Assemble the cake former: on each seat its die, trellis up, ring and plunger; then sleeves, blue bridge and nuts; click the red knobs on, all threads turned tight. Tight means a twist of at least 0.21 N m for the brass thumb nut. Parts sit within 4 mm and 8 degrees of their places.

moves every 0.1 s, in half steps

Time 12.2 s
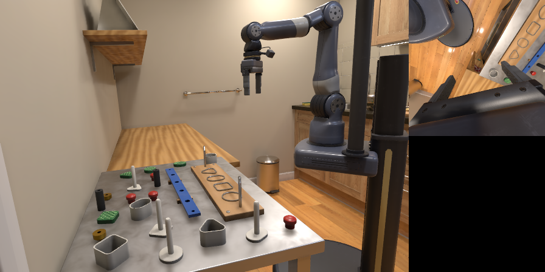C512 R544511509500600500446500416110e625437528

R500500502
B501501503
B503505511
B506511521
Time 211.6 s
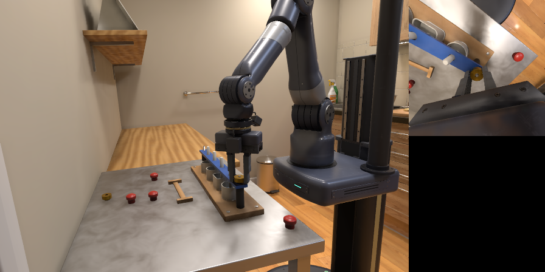C512 R515562406500600500590500456027e561443443

R500500502500612500500
R500500502500610500500
R500500502500612500500
R500500502500614500500
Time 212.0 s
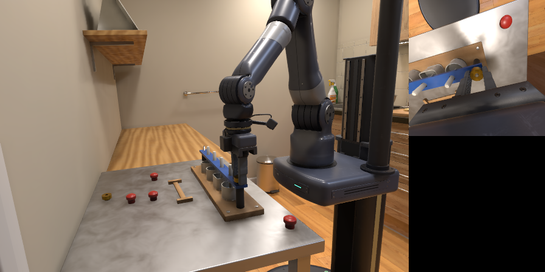C512 R515562406500600500516500401027e561443443

R500500502500612500500
R500500502500610500500
R500500502500612500500
R500500502500614500500
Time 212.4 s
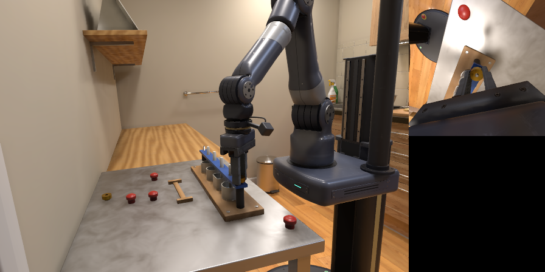C512 R515562406500600500438500422027e561443443

R500500502500612500500
R500500502500614500500
R500500502500612500500
R500500502500610500500
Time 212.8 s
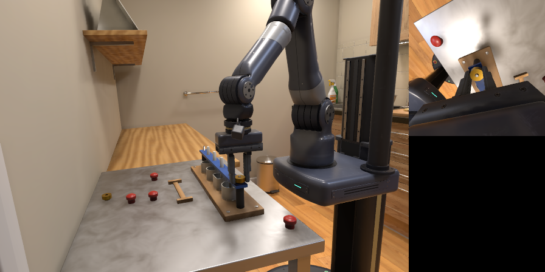C512 R515562406500600500400500495027e561443443

R500500502500614500500
R500500502500614500500
R500500502500586500500
R500500502500540500500
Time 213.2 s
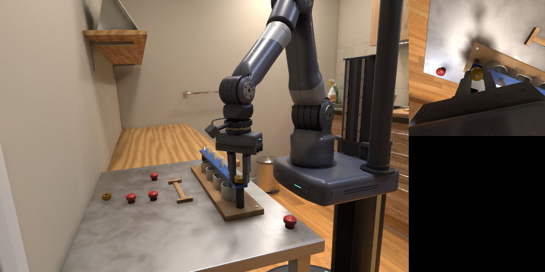C512 R515562406500600500421500561027e561443443

hold
hold
R500500502500500500510
hold
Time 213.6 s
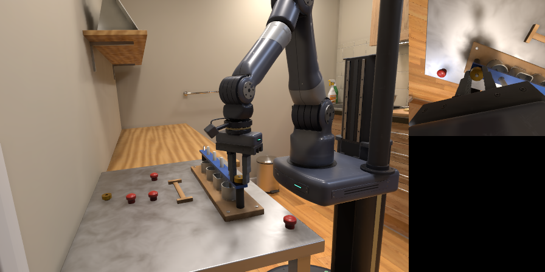C512 R515562406500600500422500562027e561443443

hold
hold
R500498502500492500500
R500498502500452500500
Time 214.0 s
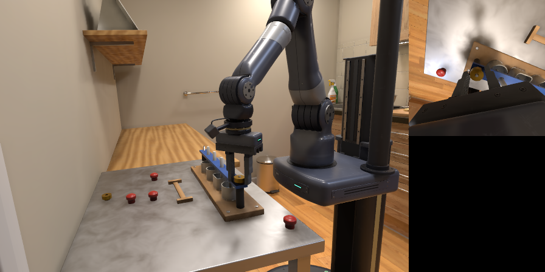C512 R515562406500600500418500557037e561443443

R500498502500410500500
R500500502500392500500
R500500502500386500500
R500500502500384500500
